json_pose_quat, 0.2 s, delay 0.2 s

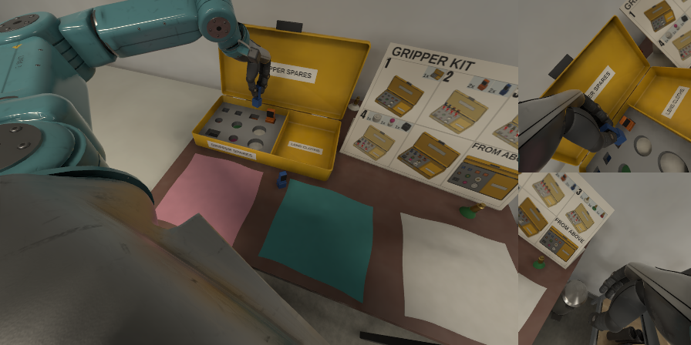R 619 -391 182, 0 0 -100, 99 13 0, 40, tips 15 19 124, 21 74 125, 4 74 125. L 510 395 166, 0 -1 -100, -99 -14 0, 10, tips 15 -33 124, 21 -57 126, 4 -58 125. Base. Head 43 54. Camera 143 50 477, 43 40 -81, 68 -73 0
{"right": {"position": [0.619, -0.391, 0.182], "rotation": [0.001, -0.658, -0.753, 0.000], "gripper": 0.040, "thumb": [0.015, 0.019, 0.124], "index": [0.021, 0.074, 0.125], "middle": [0.004, 0.074, 0.125]}, "left": {"position": [0.510, 0.395, 0.166], "rotation": [0.001, 0.754, -0.657, 0.003], "gripper": 0.010, "thumb": [0.015, -0.033, 0.124], "index": [0.021, -0.057, 0.126], "middle": [0.004, -0.058, 0.125]}, "base": [0.000, 0.000, 0.000], "head": [0.750, 0.949]}

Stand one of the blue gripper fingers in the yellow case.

{"right": {"index": [0.021, 0.075, 0.125]}, "left": {"position": [0.517, 0.480, 0.151], "rotation": [-0.001, 0.827, -0.562, 0.001], "gripper": 0.000, "thumb": [0.017, -0.050, 0.119], "index": [0.020, -0.045, 0.122], "middle": [0.005, -0.053, 0.122]}}
